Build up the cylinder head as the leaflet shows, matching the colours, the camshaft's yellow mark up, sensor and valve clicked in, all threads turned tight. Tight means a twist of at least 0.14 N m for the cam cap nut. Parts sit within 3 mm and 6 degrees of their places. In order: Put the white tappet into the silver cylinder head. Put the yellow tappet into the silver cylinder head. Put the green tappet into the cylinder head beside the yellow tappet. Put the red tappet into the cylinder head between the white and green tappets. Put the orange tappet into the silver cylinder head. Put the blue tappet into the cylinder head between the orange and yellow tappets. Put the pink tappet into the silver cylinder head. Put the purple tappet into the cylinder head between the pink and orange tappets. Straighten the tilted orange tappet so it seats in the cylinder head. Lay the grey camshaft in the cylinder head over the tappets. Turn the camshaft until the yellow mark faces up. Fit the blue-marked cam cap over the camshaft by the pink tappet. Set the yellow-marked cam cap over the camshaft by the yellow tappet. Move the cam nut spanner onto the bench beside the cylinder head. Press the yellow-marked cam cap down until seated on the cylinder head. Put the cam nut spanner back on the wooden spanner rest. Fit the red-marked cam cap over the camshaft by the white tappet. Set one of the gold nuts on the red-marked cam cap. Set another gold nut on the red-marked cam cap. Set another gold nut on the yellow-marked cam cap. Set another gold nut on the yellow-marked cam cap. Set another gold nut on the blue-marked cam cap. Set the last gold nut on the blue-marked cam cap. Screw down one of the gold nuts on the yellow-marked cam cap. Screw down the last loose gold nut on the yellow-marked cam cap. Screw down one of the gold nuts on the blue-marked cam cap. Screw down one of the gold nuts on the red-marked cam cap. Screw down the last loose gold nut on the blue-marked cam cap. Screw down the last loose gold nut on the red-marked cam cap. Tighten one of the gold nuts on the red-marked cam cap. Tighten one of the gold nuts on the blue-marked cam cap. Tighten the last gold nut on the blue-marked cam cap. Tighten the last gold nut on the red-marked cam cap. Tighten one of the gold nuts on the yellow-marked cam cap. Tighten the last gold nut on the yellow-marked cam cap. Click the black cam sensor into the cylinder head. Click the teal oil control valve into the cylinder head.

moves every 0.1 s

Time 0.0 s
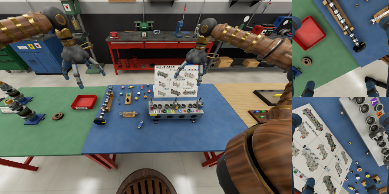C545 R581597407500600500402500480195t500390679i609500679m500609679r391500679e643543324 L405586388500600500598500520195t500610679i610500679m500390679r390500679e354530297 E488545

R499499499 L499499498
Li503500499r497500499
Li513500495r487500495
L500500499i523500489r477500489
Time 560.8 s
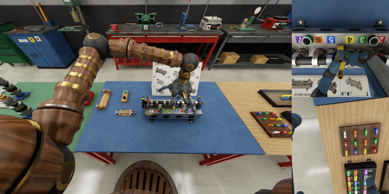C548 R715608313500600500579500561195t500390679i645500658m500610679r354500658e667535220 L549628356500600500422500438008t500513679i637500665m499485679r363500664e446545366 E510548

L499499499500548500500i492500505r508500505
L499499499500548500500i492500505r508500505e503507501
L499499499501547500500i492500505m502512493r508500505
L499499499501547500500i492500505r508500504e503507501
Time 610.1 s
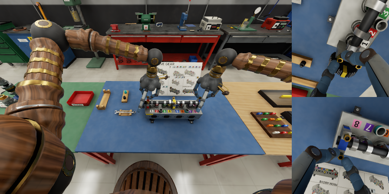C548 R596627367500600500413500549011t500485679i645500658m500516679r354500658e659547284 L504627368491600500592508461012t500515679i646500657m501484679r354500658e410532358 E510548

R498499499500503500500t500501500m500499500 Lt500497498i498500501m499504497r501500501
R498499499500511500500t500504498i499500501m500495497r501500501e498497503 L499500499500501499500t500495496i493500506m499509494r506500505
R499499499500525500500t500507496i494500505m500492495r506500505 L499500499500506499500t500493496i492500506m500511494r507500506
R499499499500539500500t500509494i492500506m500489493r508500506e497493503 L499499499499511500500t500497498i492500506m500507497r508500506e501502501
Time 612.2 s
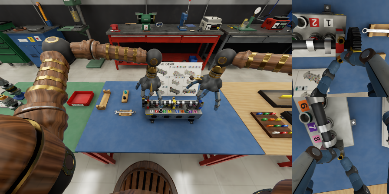C548 R596627367500600500586500552008t500486679i616500677m500514678r384500677e656534284 L504627368492600500430494428009t500514678i615500677m500485678r384500677e406546360 E510548

R499498499500493500500t500499500m500501500 L499499498501492500500t500501500m500499500e503496500
R499497499500483500500t500499500m500501500e499505504 L499498498502482500500m500499500
R499497499501473500500t500498499m500502499 L499498499502472500500t500502500m500498500
R499498499501465500500t500498499m500502499e501509503 L499499499503463500500t500502500e503492499
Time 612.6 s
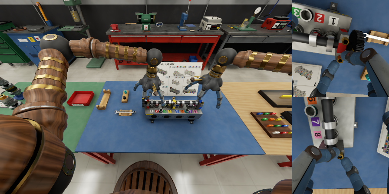C548 R596626367500600500570500571012t500484679i616500677m499516678r384500677e657536284 L504627368492600500451496413012t500515678i615500677m500483678r384500677e407543360 E510548

R499499500500460500500t500497500m500503500 L499499499504457500500
R499500499500457500500t500498500m500502500e501512505 L499499499504454500500
R499500499500457500500t500498500i509500496r491500496 L499499500504453500500
R499499499500458499500i517500491m501501500r481500490e501511504 L499499499504454499500m499501499e503491498
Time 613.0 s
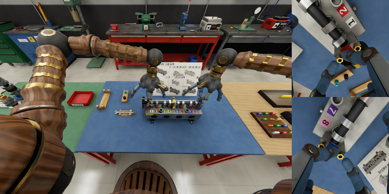C548 R596627367499600500514500599017t500481679i617500677m499518678r383500676e658540284 L504627368491600500517502402015t500517678i615500677m500482678r384500677e408539359 E510548

R499499499500458499500i521500487m501501501r480500488 L499500499504454499500t500501500i509500496m499500500r492500496
R498499499500457500500i519500487r484500489e500510504 L498500499504454500500i515500492m500499500r484500491e503490498
R498500499500456500500i513500490r487500490 L499501499504454500500i517500490r483500490
R499500499500455500500i508500493r491500493e500509504 L499500499503466499500t500501500i512500492r488500492
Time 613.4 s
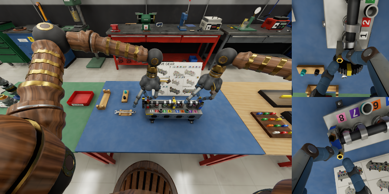C548 R596626367500600500451500587019t500481679i642500661m500519679r361500663e659544284 L504627368491600500577507436016t500518678i628500670m500482678r371500670e409533358 E510548

R499500499500455500500i504500497r494500495 L499500499501485499500i511500493m500499501r489500492
R499500499500467500500i503500497 Li508500495r491500494
R499500499500485499500i505500496 Lt500501501i507500495r492500494
Rr499500499 Li505500496
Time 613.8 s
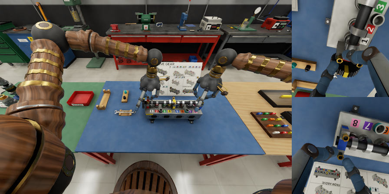C548 R596627367500600500416500554019t500481679i644500659m500519679r355500658e659548284 L504627368492600500585507447018t500519678i640500663m500481679r357500661e409533358 E510548

L498499499
Lr498500498
Lr498500498
Rt500503500m500497500 L499499499501498500500t500496500i503500498m499503500r493500494
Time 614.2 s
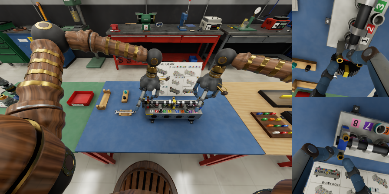C548 R596627367500600500416500554019t500481679i646500658m500519679r354500657e659547284 L504627368492600500584507447018t500519679i643500660m500481679r362500664e409533358 E510548

R499499499500497500500t500504500m500495500 L499499499501491500500t500494500m500505500r492500493
R499499499500494500500t500504500m500495500 L499500499501486500500e504496500
R499499499500495500500t500504500m500494499 L499500499501489500500t500496500m499500500
R499499499501499500500t500504500m500494499 L499499499501494500500t500497498i499500501m499505497r498500498
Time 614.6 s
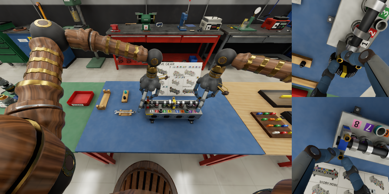C548 R596627367500600500413500549011t500485679i646500658m500515680r354500657e659548284 L504627368491600500592508461011t500515680i646500658m501484680r357500660e410531358 E510548

R498499499501507500500t500501499m500497498e499498501 Lt500494496i495500504m499509495r501500501
R498499499500516500500t500503497i497500503m500492495r503500503 L498500500500502500500t500492494i493500506m499513492r506500504
R499499499500530500500t500507495i493500506m499489493r506500505e496495505 L498499500499508500500i492500506m500512493r508500506
R499499499500543500500t500508495i493500506m499488493r508500506 L499499500499514500500i492500506r508500506
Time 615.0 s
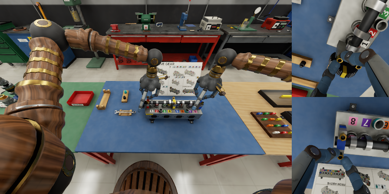C548 R596627367500600500428500570009t500485678i643500660m501514679r357500660e659546284 L504627368491600500590508457009t500514679i640500663m500485678r363500665e409531358 E510548

R499499499500548500500i492500506r508500506e497493503 L499499499498526500500t500491496i492500506r508500505
R499498499500548500500t500507496i492500506r508500506 L499499499497537500500i492500505m501511495r508500505
R499498499500548500500i492500506r508500505e496490503 L499499499496542500500i492500505r508500505e498512503
R499499499500548500500i492500505r508500505 L499499499496543500500i492500505m501511494r508500505
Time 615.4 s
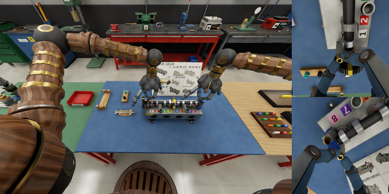C548 R596627367500600500493500600008t500486678i634500667m500513678r367500667e658542284 L504627368491600500558505419009t500514679i629500670m500485679r372500671e408535358 E510548

R499498499500548500500i492500505r508500505e496490502 L499499499497544500500i492500505m501512493r509500505e499513504
R499498499500548500500i493500504r508500505 L500500499496544500500i491500505e499511503
R498499499500548500500i492500504r508500504 L500499499496544500500
R499498499501547500500i493500504m500489494r508500504e496491502 L500499499496546500500i495500502m501511494r504500501e500512503
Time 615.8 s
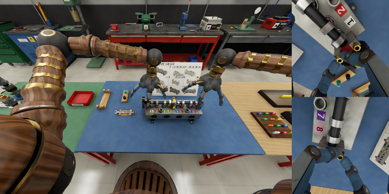C548 R596627367500600499562500578008t500486678i624500673m500514678r376500673e657537284 L504627368491600500495500400009t500514679i620500675m500485678r380500676e408540359 E510548

R499498499501539500500i494500503r507500504 L500499498496547500500
R499499499500521500500i495500502 L499499498496546500500i497500501r503500501e501512503
L499500498497539500500
R499498499i497500501r502500501 L499500498498521500500
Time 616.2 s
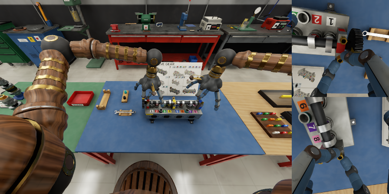C548 R596627367500600500586500551008t500486678i617500676m500513678r383500676e656534284 L504627368492600500434495425008t500514679i616500677m500485678r384500677e407545360 E510548

hold
L500499498
hold
R499498499501499500500t500504498m500493497 L499499498500498500500t500495497m501507497
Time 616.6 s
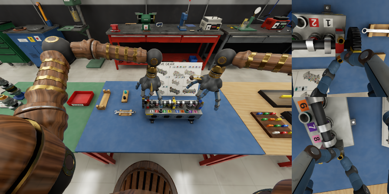C548 R596627367500600500586500551008t500486678i616500677m500513678r384500677e656535284 L504627368491600500430494428008t500514679i616500677m500485678r384500677e407545360 E510548

R499498499501496500500t500501500m500499500 L499499498501495500500t500499500m500501500
R498498499500489500500t500499500m500501500e499503503 L499498498501489500500t500501500m500499500e502496500
R498497499500478500500t500499499m500501499 L499498498502479500500t500502500m500499500
R499497499500469500500t500498499m500502499e501509503 L499499499503468500500t500502499m500498499e503494500
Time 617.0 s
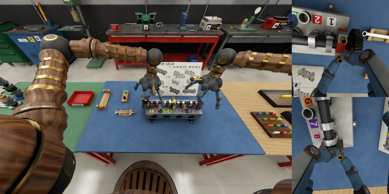C548 R596627367500600500575500566012t500484678i616500677m499515679r384500677e656535284 L504627368491600500444495417012t500515679i616500677m500483679r384500677e407543360 E510548

R499499499500462500500t500497500 L499499499503460500500t500503500m500498499
R499500499500459500500m501502500e501512504 L499499499504455499500m500498499e502491499
R499500499500458500500t500500501 L499500500504454499500
R499498499500458500500t500501500e501510504 L498499499504454500500t500501500e503490498
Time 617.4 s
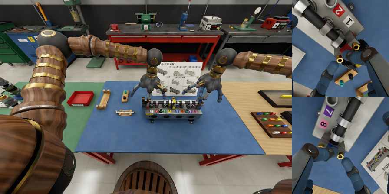C548 R596627367500600500524500597016t500482678i616500677m500517679r384500677e658540284 L504627368491600500506501400017t500518679i616500677m500481678r384500677e408539359 E510548

R499499499500457500500t500501500i514500492m500502500r485500492 L499500499504454500500t500502500i513500493r486500493
R499499499500457499500t500499500i520500489r480500489e500510505 L499500499504454500500i517500491m500500501r479500489e504490498
R499500499500457499500i520500488r477500486 L499500499504454499500t500501500i517500490r480500488
R498500500500456500500i517500488r485500489e500509504 L499500499504457499500i516500489r486500490
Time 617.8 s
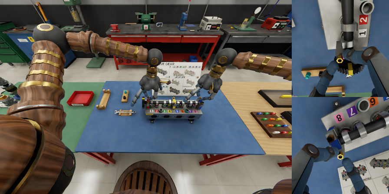C548 R596627367500600500460500592018t500482678i634500667m500519679r365500667e659544284 L504627368491600500570506428019t500519679i631500669m500481679r365500667e409534358 E510548

R499500499500455500500i511500491r490500492 L498500499502473500500i513500490r495500495
R499500499500458500500r494500495 L499499499501491500500i510500492r494500495
R499500499500474500500i504500497e499506504 Lm499500500
Rr499500499
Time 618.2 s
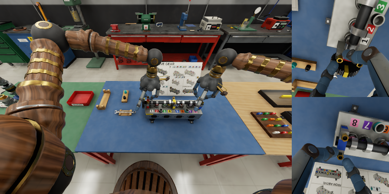C548 R596627367499600500417500555018t500481678i645500658m500519679r355500658e659547284 L504627368491600500585508447018t500519679i644500659m500481679r363500665e409533358 E510548

Lr494500495
Li501500499r495500496
R499499499500499500500t500502500m500498500 L498500499500499500500t500497500m500503500r492500493
R499499499500496500500t500504500m500496500r498500498 L498500499501492500500t500495500m500505500
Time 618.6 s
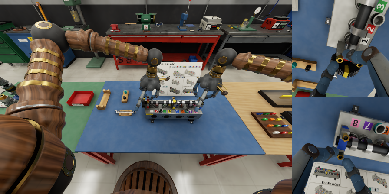C548 R596627367500600500416500554018t500482678i646500658m500519679r356500660e659547284 L504627368491600500585508448017t500519679i645500658m500482679r358500661e409533358 E510548

R499499499500495499500t500504500m500496500 L499500499501486500500t500495500r496500496e502496500
R498499499500496499500t500504500m500495500 L499499499501488500500t500494500m499500500
Rm500495500 L499499499501494500500t500497498i499500501m499505497r498500498
R499499499501505500500t500499500m500497500 Lt500495496i496500504m499509495r500500499
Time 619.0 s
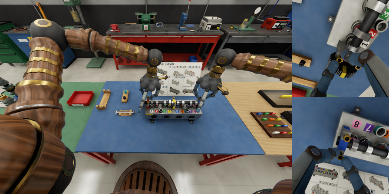C548 R596627367500600499413501549010t500485679i646500658m500515680r357500660e659547285 L504627368491600500592508462011t500515680i645500658m501484679r358500661e410531358 E510548

R499499499501515500500t500503498m500496497r498500498 L498500500500502500500t500493494i492500506m499514492r504500503
R499500499500530500500t500507496i496500503m500491494r501500501e498498503 L498499500499507500500i492500506m499512493r507500506
R499500499500542500500t500509495i492500507m499488492r505500504e497493503 L499499499499512499500t500494497i492500506m500508496r506500505
R499499499500547500500i492500506r508500506 L499499499498524499500t500495498i492500505m500506497
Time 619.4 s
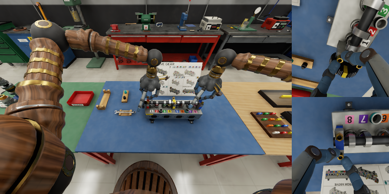C548 R596627367500600500441500580008t500486678i642500661m501514678r359500662e659545284 L504628368491600500588508453010t500515678i637500664m500486678r366500667e409532358 E510548

R498498499500548500500i492500506m499489494r509500507e497492503 L499499499497536500500t500494497i492500505m501507496e499511503
R499498499500548500500i492500506r508500506 L499499499496542501500i492500505m501509495r502500501
R499499499500548500500i492500505r508500505e496491502 L499499499496544500500t500493496i493500504m501510495e500512504
R499499499500549500500i492500505r504500503 L499499499496544500500t500492496i493500504m501512494r501500500
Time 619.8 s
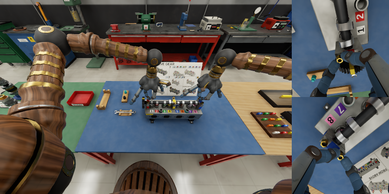C548 R596627367500600500510500600008t500486678i632500668m500514678r370500670e658541284 L504627368491600500545504411010t500515678i627500671m500485678r373500672e408537359 E510548

R499498499500549500500i492500505r503500502e496491503 L499499499497543500500i493500504
R499499499501548500500i492500505r504500502 L500499499497544500500i494500503
R499499499501547500500i492500504r501500500e496489502 L500499498496546500500i494500503r495500497e500511503
R499498499500540500500 L500499498496547500500i494500503
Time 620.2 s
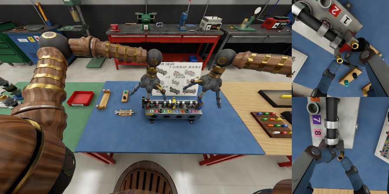C548 R596628367500600500574500567008t500486678i622500674m500514678r377500675e657536284 L504628368491600500479499402009t500514679i620500674m500485679r376500674e407542360 E510548

R499498499500522500500 L499499498496547500500e499510502
R499499499i496500502 L499500498496540500500
L500499498498522500500
R499499499500500500500
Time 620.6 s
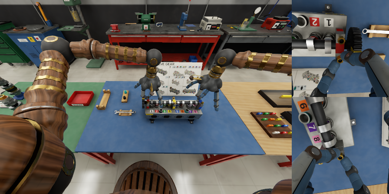C548 R596627367500600500586500551008t500486678i617500677m500514678r378500675e656535284 L504627368492600500431495428009t500514679i616500677m500486679r371500671e406545360 E510548

L499500498
L499500498500500501500
hold
hold
